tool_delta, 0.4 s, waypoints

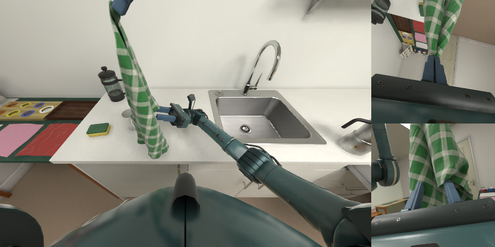R -104 295 342, -77 -50 -41, -47 0 88, 42. L -125 12 330, -72 70 1, 0 1 -100, 2. Base. Head 0 46. Camera 1422, 0 72 70, 100 0 0

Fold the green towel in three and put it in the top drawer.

L500500500500500500501 B500500500
